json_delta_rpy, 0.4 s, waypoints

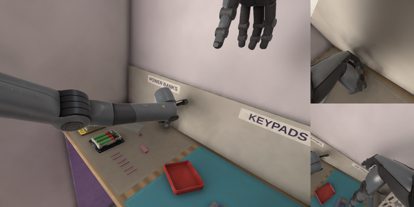R 606 34 441, 0 0 -100, 100 0 0, 96, tips 17 -13 122, 29 106 124, 6 107 125, -18 107 121. L 753 355 9, 16 -15 -98, -38 -92 8, 0, tips 17 -34 108, 24 -53 110, 6 -44 69, -13 -41 61. Camera 246 -155 457, 58 70 -42, 79 -61 7

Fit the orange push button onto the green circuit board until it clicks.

{"right": {"position": {"x": 0.3, "y": 0.5, "z": 0.2}}, "left": {"position": {"x": 0.1, "y": 0.1, "z": 11.8}, "rotation": {"roll": 0.2, "pitch": 0.2, "yaw": -0.5}, "thumb": {"thumb_x": 1.1, "thumb_y": -4.5, "thumb_z": -1.9}, "index": {"index_x": 0.0, "index_y": 3.3, "index_z": -1.7}, "middle": {"middle_x": 0.0, "middle_y": 0.0, "middle_z": -1.1}, "ring": {"ring_x": 0.0, "ring_y": -1.0, "ring_z": -1.8}}}
